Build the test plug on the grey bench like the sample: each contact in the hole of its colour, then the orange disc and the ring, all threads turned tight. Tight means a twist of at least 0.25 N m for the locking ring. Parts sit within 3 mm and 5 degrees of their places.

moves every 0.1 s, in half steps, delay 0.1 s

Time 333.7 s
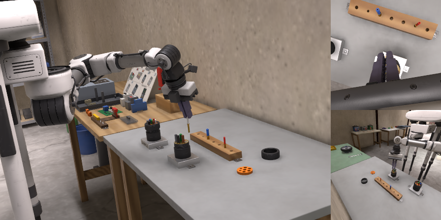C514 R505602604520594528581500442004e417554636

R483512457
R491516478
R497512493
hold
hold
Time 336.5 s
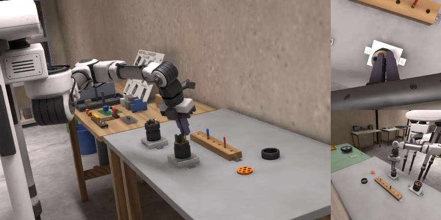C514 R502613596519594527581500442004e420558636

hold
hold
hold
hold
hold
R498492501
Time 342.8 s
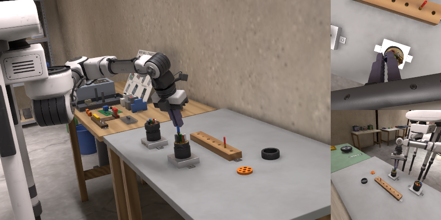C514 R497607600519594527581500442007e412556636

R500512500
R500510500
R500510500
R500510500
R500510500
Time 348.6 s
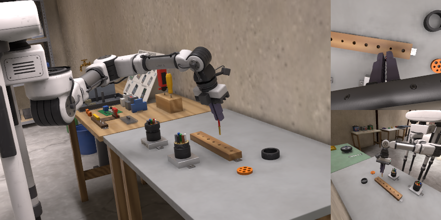C514 R528603603523594524572500431005e434555633

R405496488499486503500
R407500487501486502500
R418504487500488500500
R434506489498490501500
R457512495
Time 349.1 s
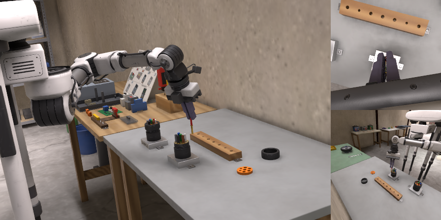C514 R504602600520594526580500440005e418553636

R480516497
R493512498500498500500
R497506499
hold
hold
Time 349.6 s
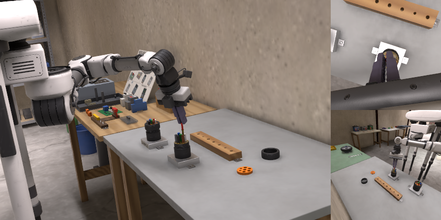C514 R500604599519595526581500442005e416555636

hold
R502502499
R503506501
R501508502
R500510500
R500510500
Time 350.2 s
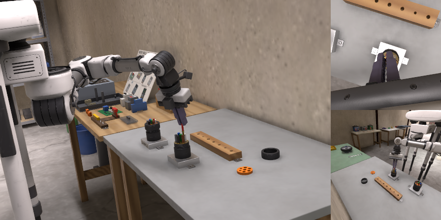C514 R500606599519595526581500442005e416556636

R500512500e500500500
R500512500e500500500
R500510500
R500510500
R500512500
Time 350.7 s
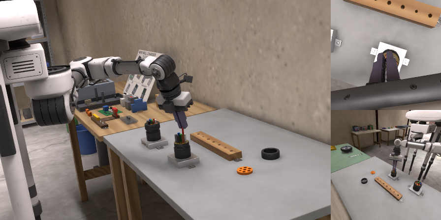C514 R500609599519595526581500442005e416556636

R500512500
R500510500
R500510500
R500510500
R500510500
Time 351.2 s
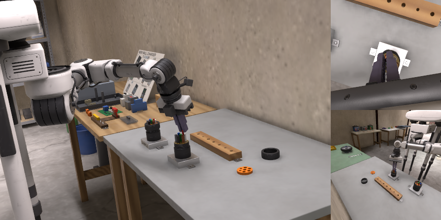C514 R500612599519595526581500442005e416558636

R500510500
hold
R500502500
hold
hold
R500500500500500500514
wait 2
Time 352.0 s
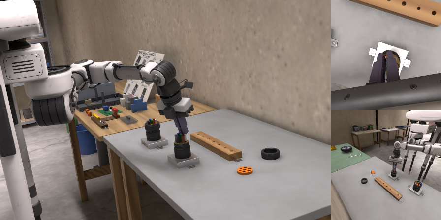C514 R500613599519595526581500442005e416559637

hold
hold
hold
R500492500
R501478497
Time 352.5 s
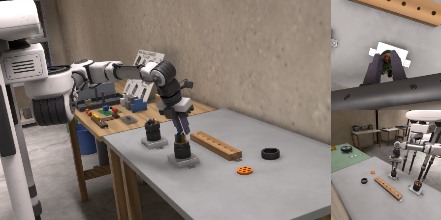C514 R500613599519595526581500442019e416559637

R515470488497500503540
R535474469493500505540
R557484452490500508540e581488488
R571496440488498509540e603492477
R577500433487498510540e605500472
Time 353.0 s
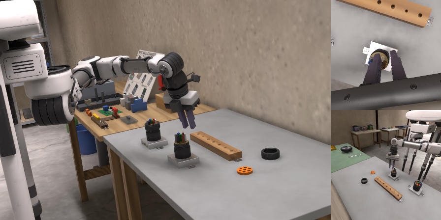C514 R509607592515597521581500442023e433555634

R576502432487498510540e599506468
R575506432487500510529e593510464
R575514434487500510500e589518459
R572526438488498507500e583522455
R569542439488498507500e574526454
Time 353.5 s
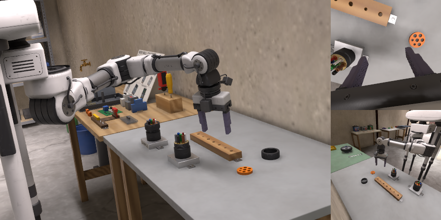C514 R530610574505600509582501443074e459559622

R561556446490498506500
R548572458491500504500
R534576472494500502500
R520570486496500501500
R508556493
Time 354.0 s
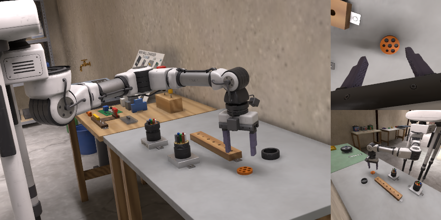C514 R543627562500600501583501444074e471570613

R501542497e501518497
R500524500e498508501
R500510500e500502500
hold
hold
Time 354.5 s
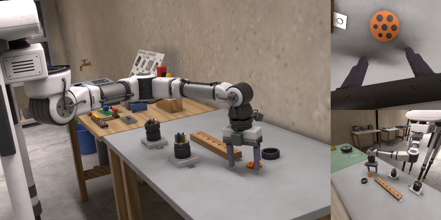C514 R544635562500600500583500444074e471573613

hold
hold
R503484503500496500500
R507470508500490500500
R524474523500468500500
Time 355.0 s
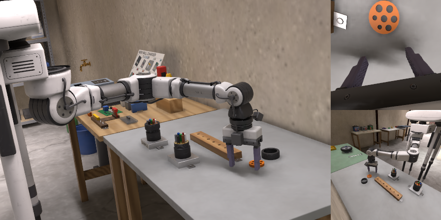C514 R545632562500600500584500446074e471571613

R539488540500446500500
R546504546500438500500e511500489
R541514544500444500500e511500489
R528520528500462500500
R514524514500480500500
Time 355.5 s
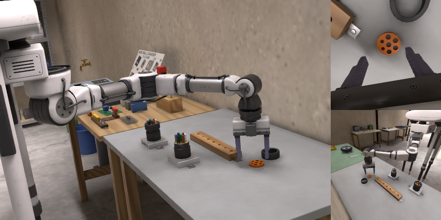C514 R554632572499600500599501489074e474572610

R505516507502492499500
hold
hold
R500500500
R500502500500500500486
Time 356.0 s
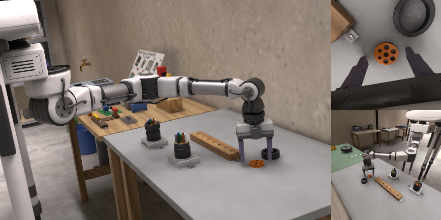C514 R555634573500600500600500495074e474573610

R500512500
R500520500500500500462
R500516500
hold
hold
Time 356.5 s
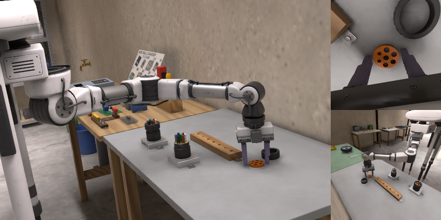C514 R555637573500600500600500495048e474574610

hold
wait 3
R500482500500490500500
R500462500499476498500
R500436500499460498500e498466505
R496416501498444501500e498454505
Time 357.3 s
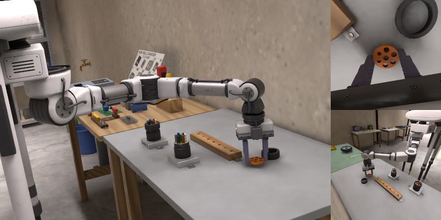C514 R555632573500600500600500507047e473571611

R488410502498428501500e496452506
R481416507500418500500
R472432511500414500500
R464452512498414501500e473478524
R457472517499412503500e466484528
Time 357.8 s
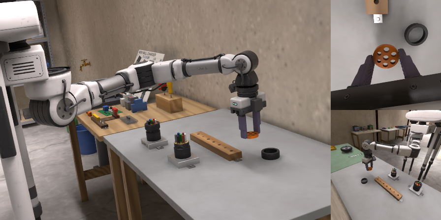C514 R550611575500600500570500571047e469561615

R453486518498412501500e462488530
R450496520500414500500e455494533
R448498520500414500500e456494530
R448498520498412501500e452498532
R445500519498412501500e451500530
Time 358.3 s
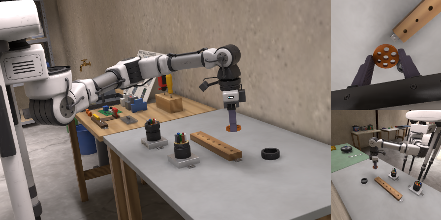C514 R537608580501600500496500600047e457559624

R445500519498412501500e449496529
R446502521499412503500e453490523
R448500520501414502500
R448500520500414500500
R448500520498412501500e444494522
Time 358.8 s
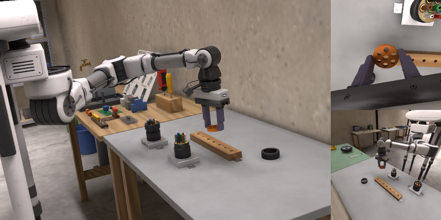C514 R522608585500600500424500565047e443557630

R445500519498412501500e446486517
R445500519500414500500e444486515
R446500521500414500500e441488514
R448500520500414500500e442486512
R450500520498416501500e443488509
